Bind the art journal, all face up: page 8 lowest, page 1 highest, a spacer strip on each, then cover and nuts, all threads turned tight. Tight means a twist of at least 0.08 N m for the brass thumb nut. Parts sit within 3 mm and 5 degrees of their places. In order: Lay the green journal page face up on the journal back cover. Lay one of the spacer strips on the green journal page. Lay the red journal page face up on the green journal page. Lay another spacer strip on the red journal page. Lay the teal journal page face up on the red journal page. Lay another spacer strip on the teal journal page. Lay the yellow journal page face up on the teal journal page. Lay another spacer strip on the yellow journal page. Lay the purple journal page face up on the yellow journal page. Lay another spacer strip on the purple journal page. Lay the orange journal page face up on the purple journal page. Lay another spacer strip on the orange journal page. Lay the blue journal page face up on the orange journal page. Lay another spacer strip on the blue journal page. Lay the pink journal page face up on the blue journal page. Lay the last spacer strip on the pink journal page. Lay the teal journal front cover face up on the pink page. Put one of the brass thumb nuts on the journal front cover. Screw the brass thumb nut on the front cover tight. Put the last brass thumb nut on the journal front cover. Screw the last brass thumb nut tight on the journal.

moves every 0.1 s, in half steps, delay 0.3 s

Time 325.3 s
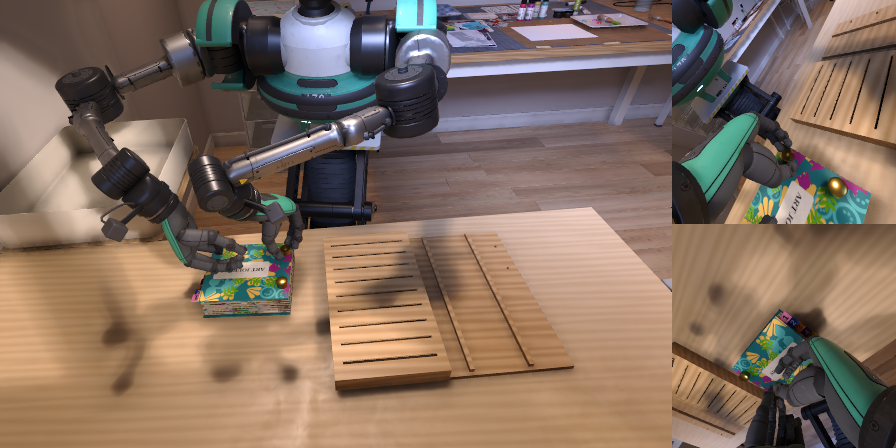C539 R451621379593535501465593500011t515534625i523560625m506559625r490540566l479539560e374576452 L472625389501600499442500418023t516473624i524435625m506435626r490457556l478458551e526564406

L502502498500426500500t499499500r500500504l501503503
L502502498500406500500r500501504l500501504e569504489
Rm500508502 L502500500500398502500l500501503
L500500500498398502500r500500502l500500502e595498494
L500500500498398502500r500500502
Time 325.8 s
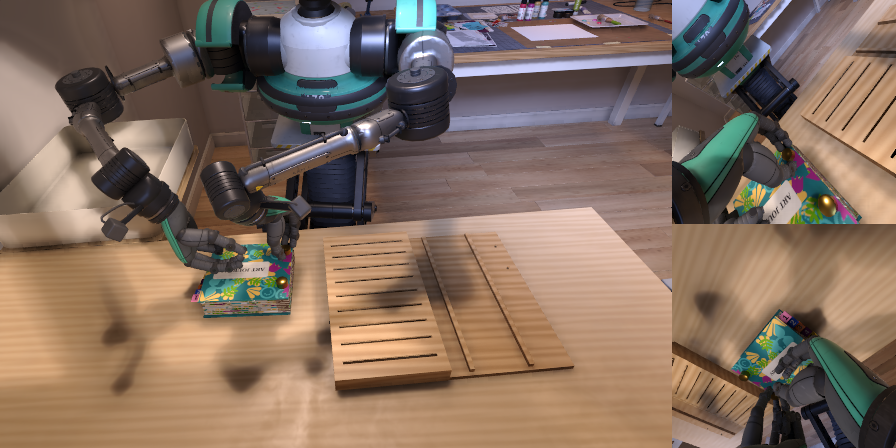C539 R451621379593535501465593500011t515534625i523560625m507560625r490540566l479539560e374576452 L472625389501600499486500401022t516472624i524435625m506435625r490457559l478460554e534565404

L500500498500396500500l501500502e600490507
L500500498500396502500r500500502
L500500498500396502500l500500502e590474519
L500502500498398502500r500501501
Rm500507501 L500500500498400500500r500501501l500500501
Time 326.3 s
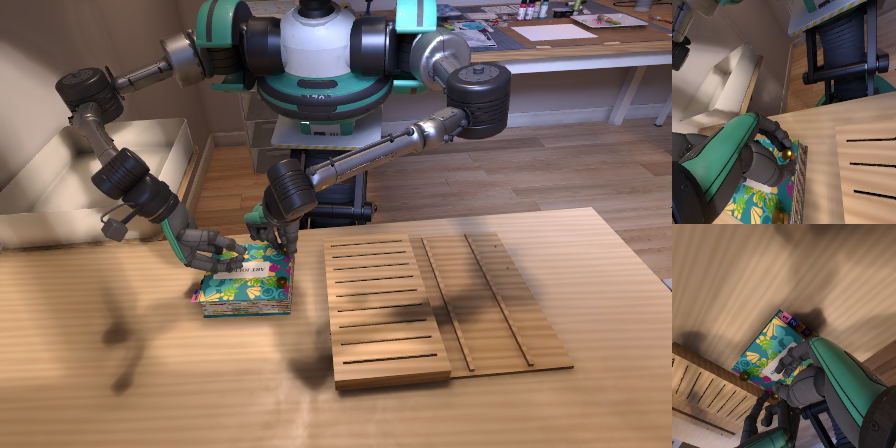C539 R451621379593535501465593500011t515534625i523560625m506560626r490540566l479539560e374576452 L472625389501600500569499428022t515472624i524435625m506435626r490458562l479460557e558564405

L500500500498408500500l501500501e542440522
L500500498500414502500r500501501e510410520
L500500500500426502500r500501501
L500500500500436500500r500501501l500500501
L500500500500440500500r500501501e474438514
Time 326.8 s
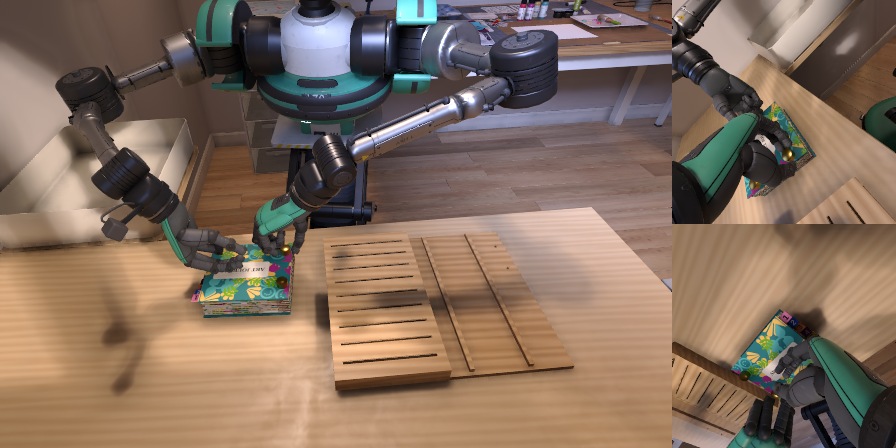C539 R451621379593535501465593500011t515534625i523560625m506560625r490540566l479539560e374576452 L472624388500600500600500503022t515472624i524435625m506435626r490459564l479460558e571550410

Rm501506501 L498502500500438498500e494488501
L498502500500428500500r500500501e513548485
Re500506502 L497500497498416500500e502558479
L499500494498404500500m501500500
Rm500507501 L497500497498398500500e438510479
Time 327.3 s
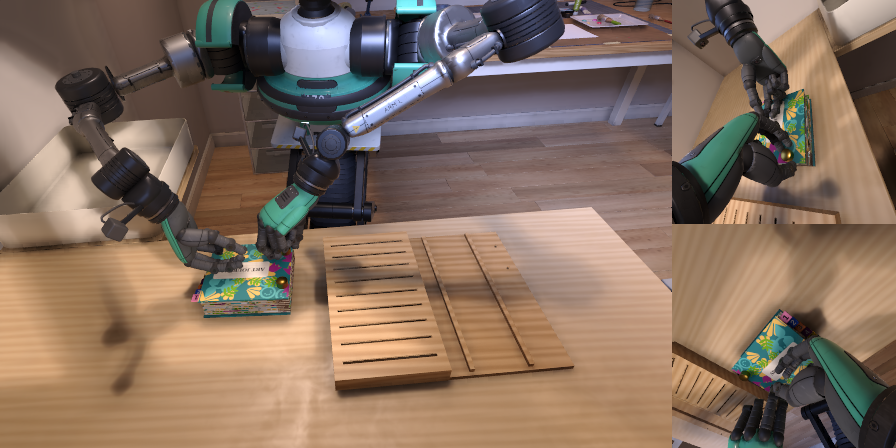C539 R451621379594535501465594500011t515534625i523560625m507560625r490540566l479539560e374576452 L472624389501600500583499556022t515472624i524435625m506435625r490460565l479460559e568541412

L498502498498396500500
L498500498500396498500e406506481
L500502498500396498500
L500500498500396498500m499500500e408514491
L500500498500396498500e411516497
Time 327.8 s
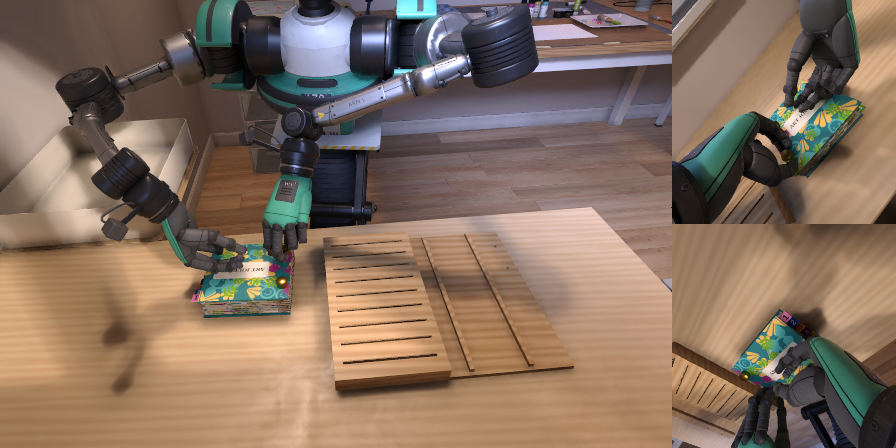C539 R451621379594535501465594500011t515534625i523560625m506560625r490540566l479539560e374576452 L471625389499600500512500599022t515472624i524435625m507435625r490460566l479460559e555546407

L500500500500396498500e415514502
L500504502500396498500
L500500498500396500500e435532504
L500502500502398500500e444526506
L500500500500402500500
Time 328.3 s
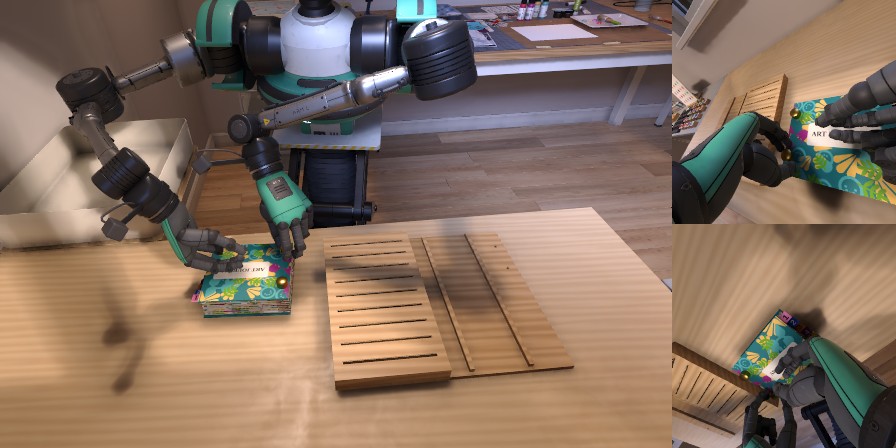C539 R451621379594535501465594500011t515534625i523560625m506560625r490540566l479539560e374576452 L472625389499600499429501570022t515472624i524435625m506435625r490460566l479460559e534551406

L498500502500424498500e463502510
L498502502502450500500e449434529
L500500498500466500500e445408540
Rm500506502 L501498494498478500500e462440531
hold
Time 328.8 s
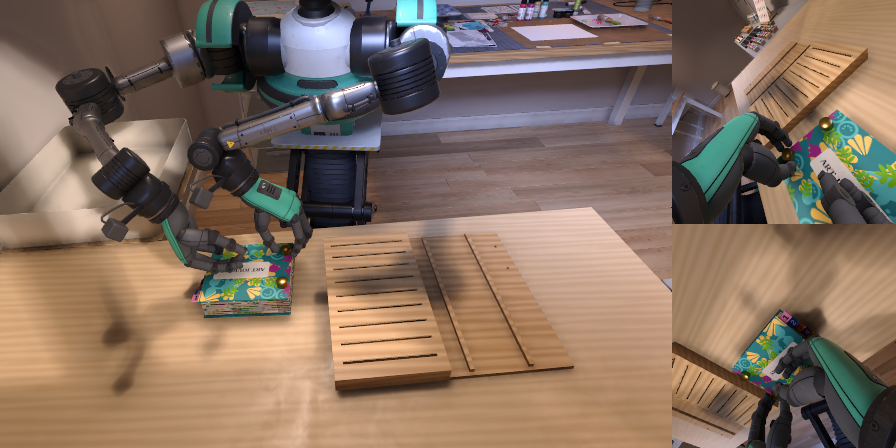C539 R451621379593536501464593500011t515534625i523560625m506560625r490540566l479539560e374576452 L471625390500600500400500505021t515471624i524435625m506435625r490460566l479460559e522550409

hold
hold
Lt500498500i500502500m500503500
L500500498t500495500i500505500m500505500
Li500505500m500505500
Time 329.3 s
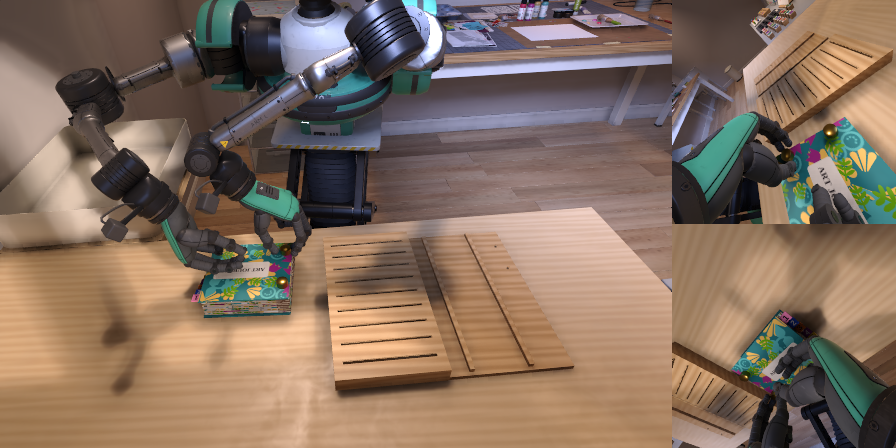C539 R451621379594535501465594500011t515534625i523560625m506560626r490540566l479539560e374577452 L471625389500600499400500496022t515472624i524435625m506435625r490460566l479460559e517543413

L500502498500504500500t500495500i500505500m500505500
L500502500500518500500t500501500i500506500m500500499e512510491
Rm501506500 L498502500502538500500t500498499i500501499m500502499e529520483
L498502500502566500500t500494498i499503498m500504498r500500499e547534473
L498502500502588500500t500489497i499504498m500506498r500500497l500500498e552524476
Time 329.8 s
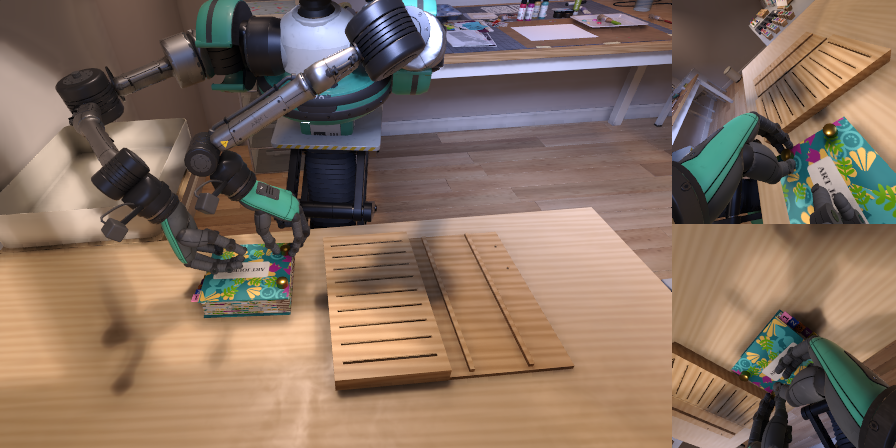C539 R451621379594535501465594500011t515534625i523560625m506560626r490540566l479539560e374577452 L471625389500600499400500501014t515468625i524440626m506439626r490460566l479460559e518543412

L498502500500600500500t500488496i499506498m500507497
Rm500507502 L498500500500604500500m500506498r500500497l501500497e559488489
L498500500500602500500t499489497r500500497
L498500500502602500500l501499498
Rm500507502 L500500498502602500500r500500497l500500498e578474502
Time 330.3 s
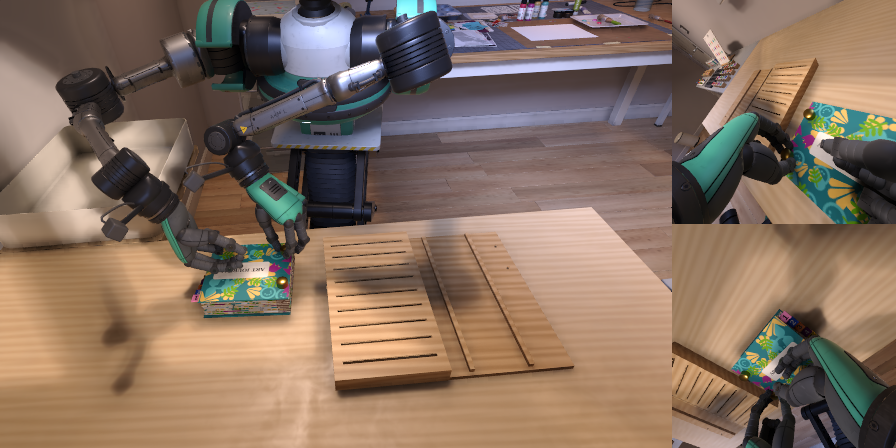C539 R451621379594535501465594500011t515534625i523560625m507559625r490540566l479539560e374576452 L471625389500600499433500574011t517466624i524441625m506439625r490460562l479460557e531546407

L500500498502602500500
L500500498502602502500i499504499r500499497l500500498e588484510
L500502500502602502500t499491497i499502499l500499498
Rm500506501 L500500500500602502500t499490497l500499498e585496516
L500500500500600502500t499489497i499503499r499499498l500499498
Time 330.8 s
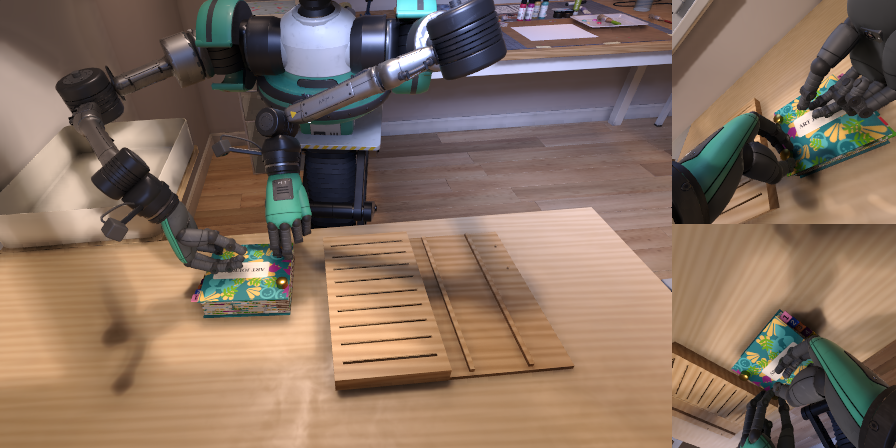C539 R451621379594535501465594500011t515534625i523560625m506560626r490540566l479539560e374576452 L471625389500600500508500600011t516467624i524443625m506440625r490460559l479460554e551541408

L498502498502594500500e555494517
L498502498502588500500r499499499l500499499
L500502498502580502500r500498499
Rm500506500 L499500496500572502500
L499500496500564502500
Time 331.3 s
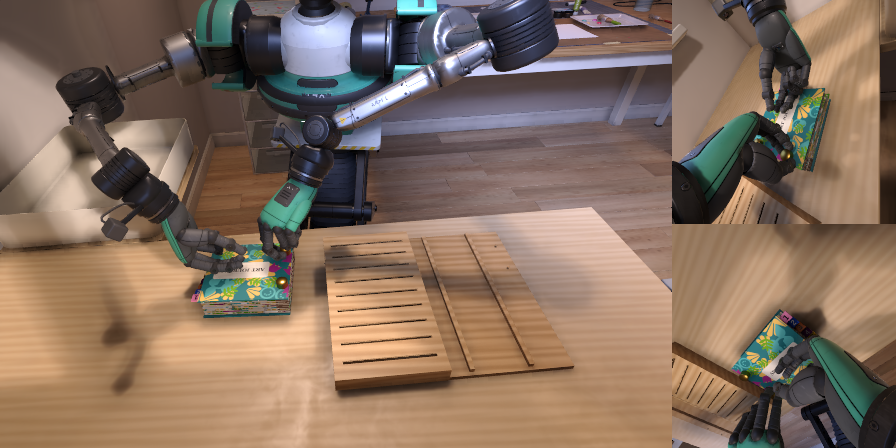C539 R451621379593536501464593500011t515534625i523560625m506560626r490540566l479539560e374576452 L471625389501600500580499560011t516467624i523443625m506440625r490458556l478459551e567540412

L499500496500564502500
L499500496502570502500
Rm501507502 L500500498502578500500
L498500498502586500500t497488496m500504498
L498500498502596500500e454560477
